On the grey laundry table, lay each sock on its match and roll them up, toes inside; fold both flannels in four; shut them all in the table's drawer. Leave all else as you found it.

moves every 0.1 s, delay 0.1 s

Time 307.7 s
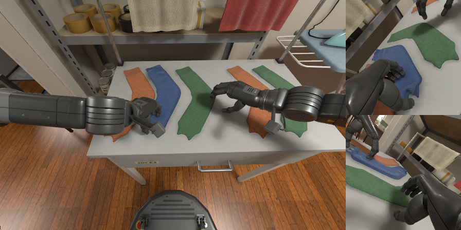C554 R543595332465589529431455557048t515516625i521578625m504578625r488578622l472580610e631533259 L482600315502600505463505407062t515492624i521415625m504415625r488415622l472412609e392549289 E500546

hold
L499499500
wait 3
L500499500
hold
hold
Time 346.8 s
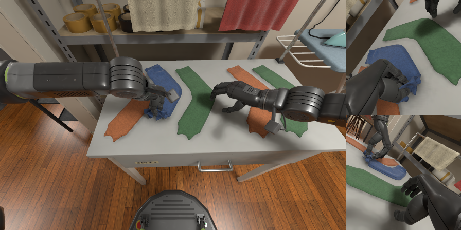C554 R543595332465589529431455557048t515516625i521578625m504578625r488578622l472580610e631533259 L486599326494599487464486408003t515466625i521448626m502449625r487453622l472412610e401543295 E500546

L501494504490500504500
L502495504490500503500
L502495504490500504500i497522490
L502495505489500504500
L502495506489500505500m503510495
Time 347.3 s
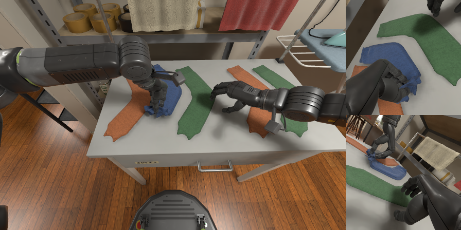C554 R543595332465589529431455557048t515516625i521578625m504578625r488578622l472580610e631533259 L486596328488595470466468412002t515466625i522448626m502449625r487453622l472412610e407540299 E500546

L502496506489500504500t504462481
L502497507490500504500m503511495
L502497507489500504500
L502498507489500505500
L503498507489500505500
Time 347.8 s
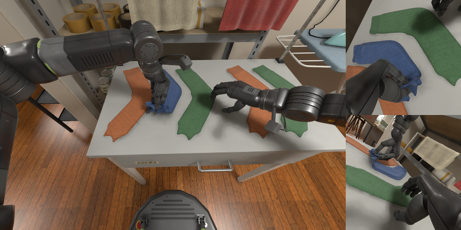C554 R543595332465589529431455557048t515516625i521578625m504578625r488578622l472580610e631533259 L487595331482587453469450419002t516466625i522449626m506449626r487453622l472412610e415540302 E500546

L503499508490500504500
L502500508490500504500
L502501508490500504500
L502501507490500504500
L502502507490500504500
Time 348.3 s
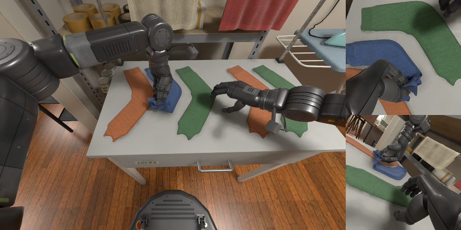C554 R543595332465589529431455557048t515516625i521578625m504578625r488578622l472580610e631533259 L489594334476575439473434430002t516466625i522449626m506449626r487453622l472412610e425541306 E500546

L502502508491500504500
L503503508491500504500
L503503508492500504500
L503503508492500503500
L503504509493500503500
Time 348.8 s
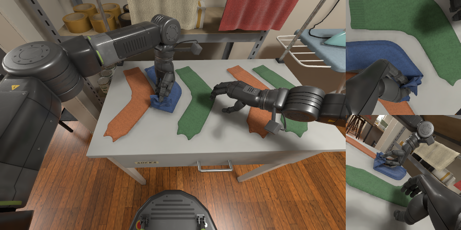C554 R543595332465589529431455557048t515516625i521578625m504578625r488578622l472580610e631533259 L490595338472563428478422441002t516466625i522449626m506449626r487453622l472412610e438543308 E500546

L503506509494500502500
L503508509495500502500
L503509510495500502500
L503509508
L501507504498500501500
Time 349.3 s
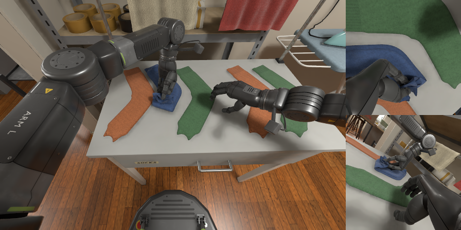C554 R543595332465589529431455557048t515516625i521578625m504578625r488578622l472580610e631533259 L492598343470554422481416449002t516466625i522449626m506449626r488454621l472418611e452547308 E500546

hold
hold
L499503499
hold
hold
hold
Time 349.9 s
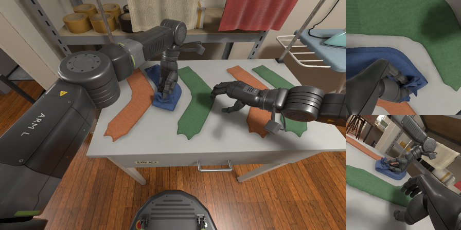C554 R542595332465589529431455557048t515516625i521578625m504578625r488578622l472580610e631533259 L492599344469553421483415450002t516466625i522449626m506449626r488454621l472423612e457548308 E500546

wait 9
L498499497503501497500t504462481r500499500l501492498
L497495495508501495500t502474489i498510495m498503497r500496500l501495499e466490504
L497493495511500493500t500498497i499490500m499485500r499481502l501497498e460487504
L498494497511500494500t499516500i500477500m498479501r499476501
L500496499511500494500t499520500i499478499m499478500r500479500l500500499
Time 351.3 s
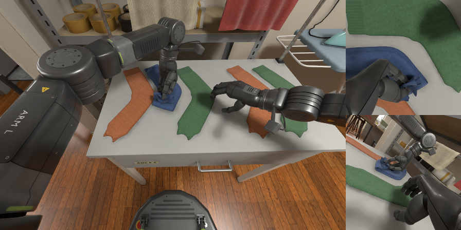C554 R542595332465589529431455557048t515516625i521578625m504578625r488578622l472580610e631533259 L492598343470561426479420443004t516464624i522445626m505444625r487447622l472419611e447545308 E500546

L501497501512500495500t499518501i499483499m499482499r500490499l499498499
L500499502512500495500t500507500i499493499m499485499r501492499l500501499
L500500502512500495500t500501500m500488500
L499501502512500495500i500498500m500490500
L500500501512500495500m500492501r500499500
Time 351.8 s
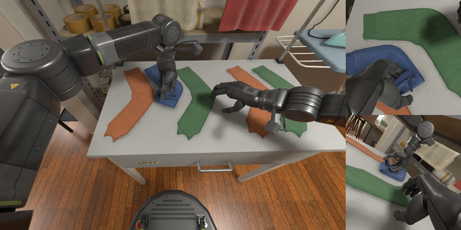C554 R543595332465589529431454557048t515516625i521578625m504578625r488578622l472580610e631533259 L493598345476576440473435429046t515484624i521423625m504423624r488424622l472420609e435542308 E500546

L500499501511500495500m500494501
L500499502511500495500i500499501m500496502
L500499502512500495500i500500501
L500498502512500495500m500500501
L500499501512500495500i501501500m500501501e484496496
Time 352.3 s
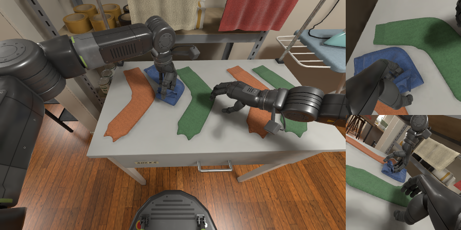C554 R543595332465589529431455557048t515516625i521578625m504578625r488578622l472580610e631533259 L494598346482588456468452418048t515483624i521422626m504418625r488423621l472421609e426541306 E500546

L500500502512500495500i500501500m500502501
L500501501512500495500m500504500
L500500501512500495500m500504499
L499501499512500495500m500503499
L498501499512499495500
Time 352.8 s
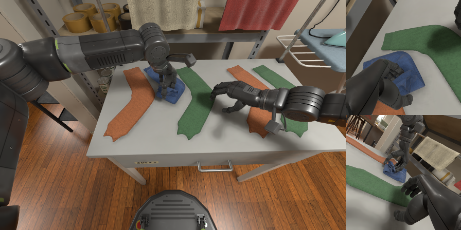C554 R543595332465589529431455557048t515516625i521578625m504578625r488578622l472580610e631533259 L494598348489596475465473410046t515483624i521423626m504422626r488423621l472421609e419540304 E500546

L498501498512500495500
L498501498511500495500
L499502498507500497500
L500503499
hold
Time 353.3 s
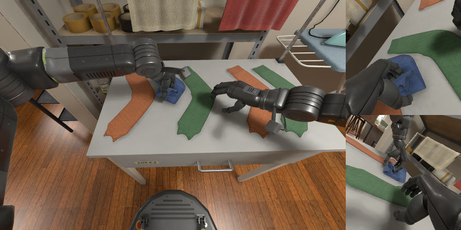C554 R543595332465589529431455557048t515516625i521578625m504578625r488578622l472580610e631533259 L494599348497600492464492407045t515483624i521423626m504423625r488423621l472421609e412542301 E500546

hold
hold
hold
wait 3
L499497499502500499500t500495500i500506500m500505500r500505500l500506500
L498496498504500498500
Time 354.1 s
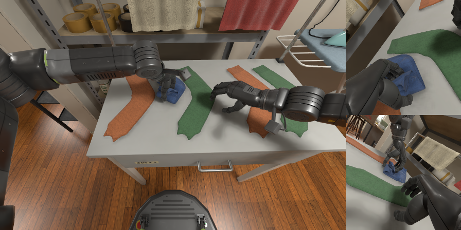C554 R543595332465589529431455557048t515516625i521578625m504578625r488578622l472580610e631533259 L495600349496600493464492407045t515483624i521423626m504423625r488423621l472421609e413542302 E500546

L498494498506500497500t500495500i500506499m500505500r500505500l500505500
L498494497507500497500m500501500r500506500l500505500
L499494497507501497500t501489498i500507499m500503500r500507500l500506500
L499494497508501496500t500498500i500501500m500501500r500502500l500501500
L498494497509500496500t501492498i500504499m500503499r500503500l500503500e491500495
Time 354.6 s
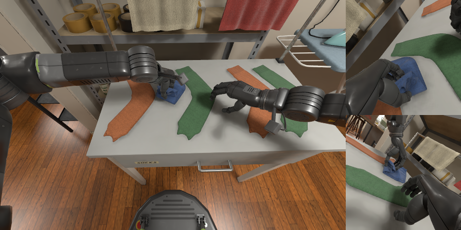C554 R543595332465589529431455557048t515516625i521578625m504578625r488578622l472580610e631533259 L494598348501600503464503407027t515473624i521433625m504429625r488433622l472431609e409543300 E500546

L498494496509500496500t499504501i500497501m500501500r500497500l500497500
L498494495509500496500m500500501r500497500
L498495493509500496500m500499501
L497495492509500496500t500502500
L496495492509500496500
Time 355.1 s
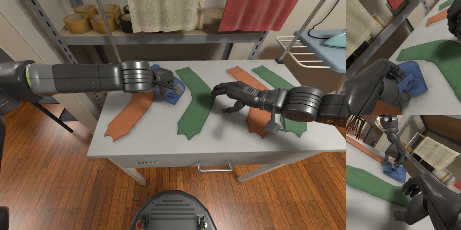C554 R543595332465589529431454557048t515516625i521578625m504578625r488578622l472580610e631534259 L494596347507598518464520409030t515476625i521431626m504430626r488430622l472428609e405544298 E500546

L496497493509500496500
L497499495508500497500
L498505497
L499510498
L499515499
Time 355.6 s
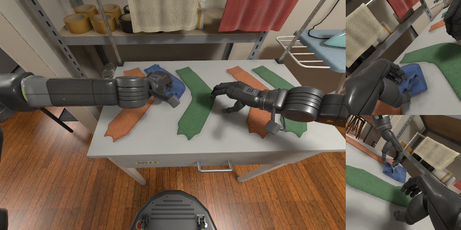C554 R543595332465589529431455557048t515516625i521578625m504578625r488578622l472580610e631533259 L493596346512595529465532412031t515476624i521431626m504430626r488430622l472428609e401549296 E500546

L500515499e501507501
L499511499
hold
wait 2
L499500500i500502500m500501500l501501500
Lt500496501i500507500m500506500r500505500l501505500
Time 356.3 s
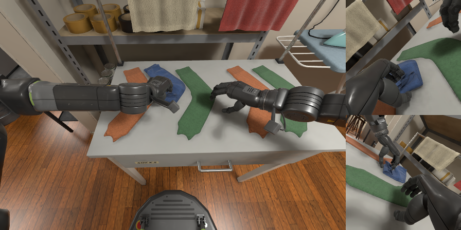C554 R543595332465589529431455557048t515516625i521578625m504578625r488578622l472580610e631533259 L493601345512595529465531412030t515476624i521430626m504430626r488430622l472428609e401551296 E500546

L500499501l500505500
L500499502t500495500i500507499m500506499r500505500l500505500
L500499502t500494500i500507500m500506500r500505500l500505500
L500498501i500506500m500505500r500505500l500505500
L500498501t500495500i500506500m500505500r500505500l500505500
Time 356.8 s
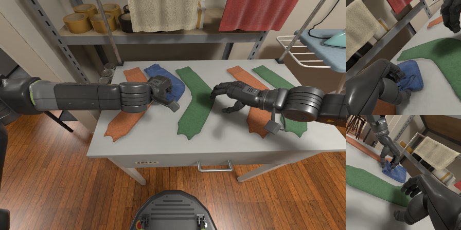C554 R543595332465589529431455557048t515516625i521578625m504578625r488578622l472580610e631533259 L493601346511595529465531412017t515470625i521439626m504437625r488436622l472435609e401551296 E500546

L500498501t500494499i500508499m500506499r500505500l500505500
L500499501t500493499i500508499m500506499r500505500l500505500
L500498501t500493500i500508499m500506500r500505500l500505500
L500498501t500498499i500506499m500506500r500505500l500505500
L500498501i500503499m500507500r500506500l500505500
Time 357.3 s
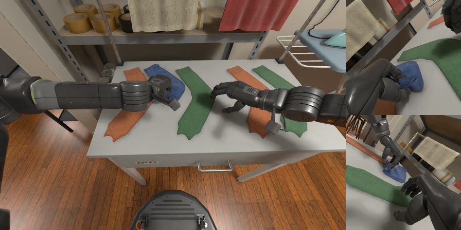C554 R543595332465589529431455557048t515516625i521578625m504578625r488578622l472580610e631533259 L494600347511595529465531412008t515467626i521445627m504444626r488444622l472443609e402551296 E500546

L500499501m500508499r500506500l500505500
L500499501t500490498i500506498m500503498r500506500l501505500
L500499501t501478494i499510496m501504496
Lt503466487i498516493m501507495
L500499500t504458481i497521490m501510494
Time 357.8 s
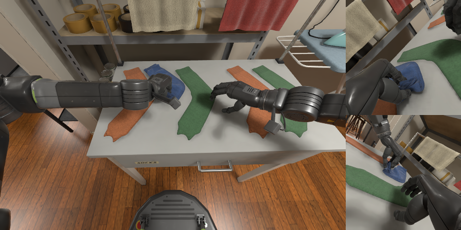C554 R543595332465589529431455557048t515516625i521578625m504578625r488578622l472580610e631533259 L494600348511595529465531412005t515470626i521450625m504448626r487452622l472451609e402551296 E500546

Lr500501499
Lm501511495
Lt504460481
hold
Lm500512493
L499499497499499500500
L499498495498499500500
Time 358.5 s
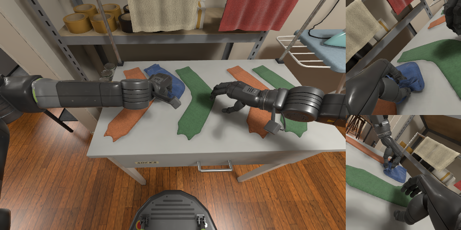C554 R543595332465589529431455557048t515516625i521578625m504578625r488578622l472580610e631533259 L494600348511595529465531412004t516467625i522449626m505448626r487452622l473451609e402551297 E500546

L500496492496498501500t504460481
L500496491495498502500
L500495491494497502500
L499495491494497502500
L500495491494496502500
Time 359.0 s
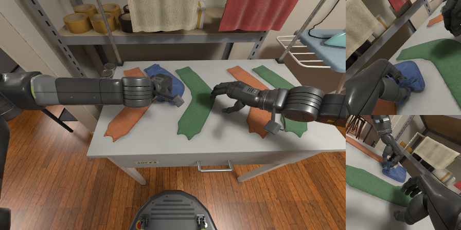C554 R543595332465589529431455557048t515516625i521578625m504578625r488578622l472580610e631533259 L494599345509597523468525409003t516467625i522449626m505448626r487452622l473451609e404549297 E500546

L500496490493496502500
L500495490492496503500e508489504
L499495490492496503500e508488504
L500495489492496503500m500512494
L500496489492496502500
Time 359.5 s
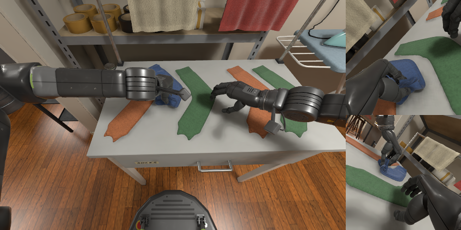C554 R543595332465589529431454557048t515516625i521578625m504578625r488578622l472580610e631533259 L494597340504599512473512405003t516467625i522449626m505448626r487452622l473451609e407544299 E500546

L500495488491496502500
L500496487490496502500
L501497487490496502500
L501497488490496502500
L501497490490496502500
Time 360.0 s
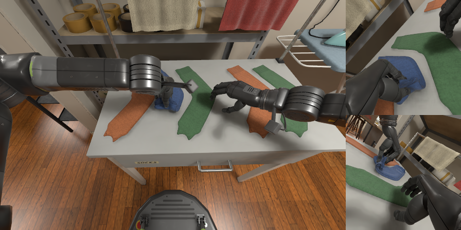C554 R543595332465589529431455557048t515516625i521578625m504578625r488578622l472580610e631533259 L495596334500600497479497402003t516467625i522449626m504448626r487452622l473451609e410541300 E500546

L500496492490495502500
L500496495489495502500
L500496498489496502500
L500497501489497502500
L500497502489497501500
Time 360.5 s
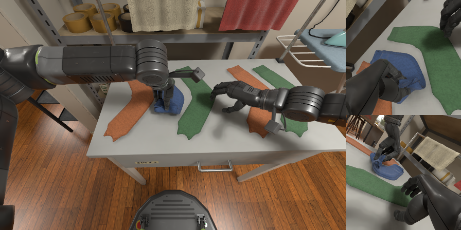C554 R543595332465589529431455557048t515516625i521578625m504578625r488578622l472580610e631533259 L495594330498598479487479403003t515467625i522449626m504448626r487452622l473451609e414540302 E500546

L499497504489497501500e507497502
L499497505489497501500
L499497506489497501500
L499498507489497501500
L499498508489497501500
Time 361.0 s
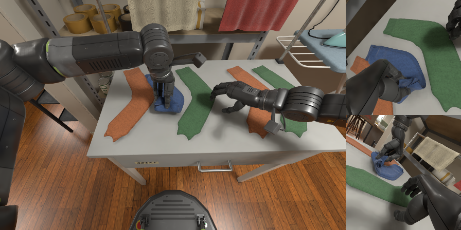C554 R543595332465589529431454557048t515516625i521578625m504578625r488578622l472580610e631533259 L495594332498592461492461408003t515467625i522449626m504448626r487452622l473451609e418540304 E500546

L499498508489497501500
L499499508489497501500
L499499507489498500500
L499500508490498500500
L499500508490498500500
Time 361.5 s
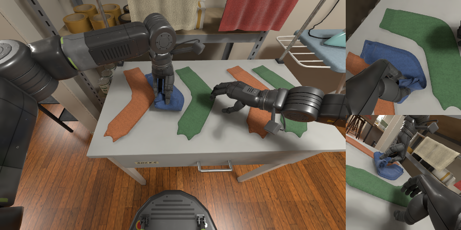C554 R543595332465589529431455557048t515516625i521578625m504578625r488578622l472580610e631533259 L495593335499583445497445417003t515467625i522450626m504448626r487452622l473451609e424541305 E500546

L499501508490499501500
L499502508490499501500
L499503509491499500500
L499503509492499500500
L499503509492499500500
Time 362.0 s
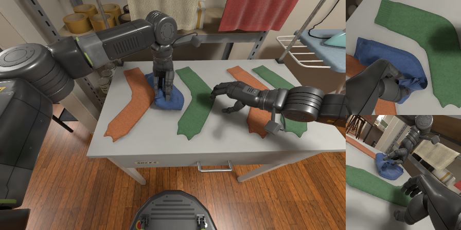C554 R543595332465589529431455557048t515516625i521578625m504578625r488578622l472580610e631533259 L495594339500573432499432427003t515467625i522450626m504448626r487453622l473451609e431544307 E500546

L499504508492499500500
L499504508493499500500i497522489
L499504508494500500500
L499503507494500500500
L499503507494500500500
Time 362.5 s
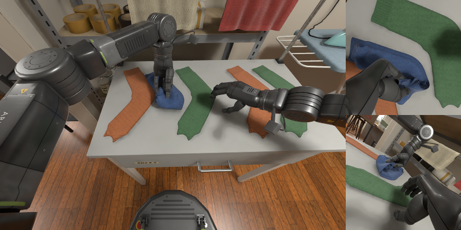C554 R543595332465589529431455557048t515516625i521578625m504578625r488578622l472580610e631533259 L495596344501564423500423436003t515467625i521450626m504448626r487453622l473451609e439546308 E500546

L499502504496499500500
hold
hold
hold
hold
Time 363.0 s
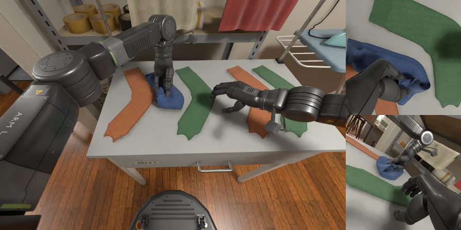C554 R542595332465589529431455557048t515516625i521578625m504578625r488578622l472580610e631533259 L495597345501559419500419441002t515467625i521450626m504449626r487453622l473451609e444548308 E500546

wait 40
Lt504464483i498518491m501509495r500498500l499498500
L499500498t502482493i500503498m500497498r499489501l498490501
L499501499505500500500t500503498i500486500m500486500r500480501l499479501
L499501501510500500500t500513499i499481499m500482500r500480500l501478500
L499499502514500500500t500516500i499482499m500485499r501487499e481492500
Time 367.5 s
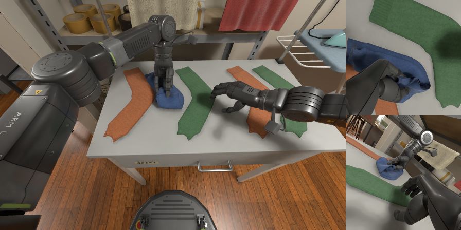C554 R542595332465589529431455557048t515516625i521578625m504578625r488578622l472580610e631533259 L495597345501560420501420440007t515465624i522444626m504442625r486442623l471441610e443548308 E500546

L499497502514500500500t500511500m500491499r501493499
L499496502514500500500t500503500i500497500m500494500
L499496502514500500500r500499500
L499497501514500500500i500501500
L499497500514500499500m500501500
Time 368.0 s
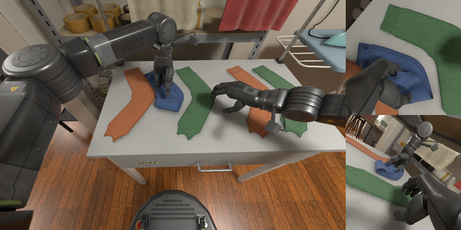C554 R543595332465589529431455557048t515516625i521578625m504578625r488578622l472580610e631533259 L495597348501577436501436423037t515479624i521427625m504426625r488428622l473426609e434544308 E500546

L500497500514500499500m500502500
L499497501515500500500
L499497500514500500500
L499496498514500500500e488492497
L499495497514500500500e488491496
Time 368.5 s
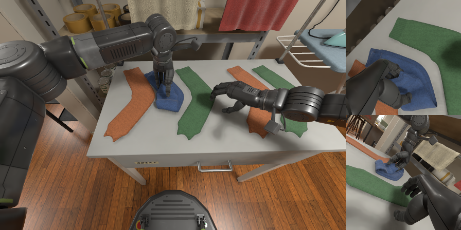C554 R543595332465589529431455557048t515516625i521578625m504578625r488578622l472580610e631533259 L495597349501590456501456410036t515479624i521428625m504428625r487428622l473426609e427542306 E500546

L499494497514500500500e489491496
L499493497514500500500
L499494496514500500500
L499493496514500500500
L499494496514500499500
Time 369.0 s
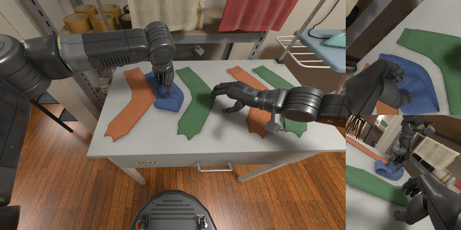C554 R543595332465589529431455557048t515516625i521578625m504578625r488578622l472580610e631534259 L495595349500598478501478402036t515479624i521428625m504428625r487428622l473426609e421538304 E500546

L499493496514500499500
L499493495513500500500
L499495497509500500500
hold
hold
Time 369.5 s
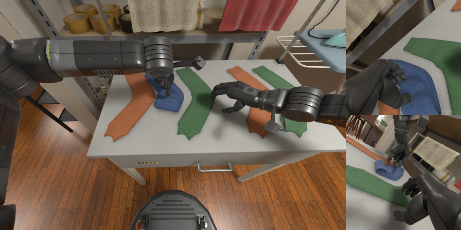C554 R543595332465589529431455557048t515516625i521578625m504578625r488578622l472580610e631533259 L495592348500600500501500400036t515479624i521428625m504428625r487428622l473426609e418537303 E500546

hold
hold
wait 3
L498499503499500500500r500499500l500499500
L496499507498499500500
L494500511497499500500
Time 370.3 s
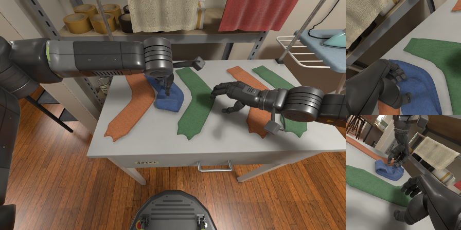C554 R543595332465589529431455557048t515516625i521578625m504578625r488578622l472580610e631533259 L495593349501600499501499400036t515479624i521428625m504428625r487427622l473426609e418537303 E500546

L494502513496500500500
L494503512496500501500
L495504510496500501500e503499501
L497505505497500500500
L498507502498500500500
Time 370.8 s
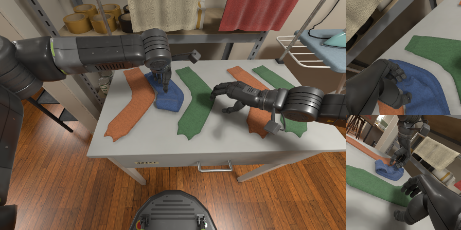C554 R543595332465589529431455557048t515516625i521578625m504578625r488578622l472580610e631533259 L493594354500600493501493400036t515479624i521428625m504428625r487427622l473425609e419538303 E500546

L498509500
L499511499
L499511499
L500509499
L499505499
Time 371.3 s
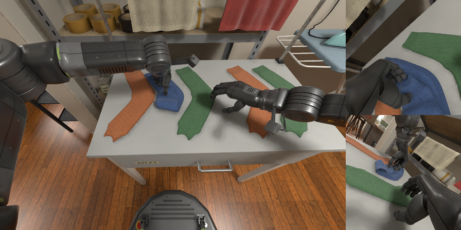C554 R543595332465589529431455557048t515516625i521578625m504578625r488578622l472580610e631533259 L492599355500600491501491400036t515479624i521428625m504428625r487427622l473425609e419540304 E500546

hold
hold
hold
Lt500496500i500504500m500504500r500505500l500504500
L499499498
L499499497t500496500i500504500m500504500r500505500l500504500
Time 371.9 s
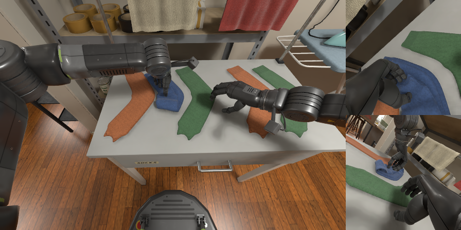C554 R543595332465589529431455557048t515516625i521578625m504578625r488578622l472580610e631533259 L492600355500600491501491400032t515477624i521430625m504430625r487430622l472427609e419540304 E500546

L499498496t500497500i500504500m500504500r500505500l500505500
L499498496t500497500i500504500m500504500r500505500l500505500
Lt500497500i500504500m500504500r500505500l500505500
L499499497t500497500i500504500m500504500r500505500l500506500
L499499497t500497500i500504500m500505500r500505500l500506500
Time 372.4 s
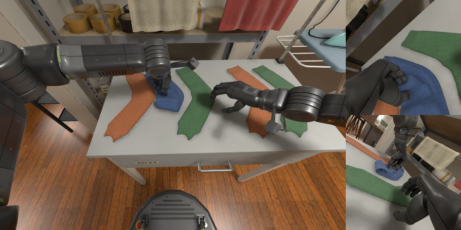C554 R543595332465589529431455557048t515516625i521578625m504578625r488578622l472580610e631533259 L492600354500600491501491400021t515472624i521436625m504436625r487437622l472435610e419540304 E500546

L499499496t500496500i500505500m500505500r500505500l500506500
L500499496t500496500i500505500m500505500r500505500l500506500
Lt499496500i500505500m500505500r500505500l500506500
L500498497t499496500i500505500m500505500r500505500l501506500
L499498497t500496500i500505500m500505500r500506500l501506500
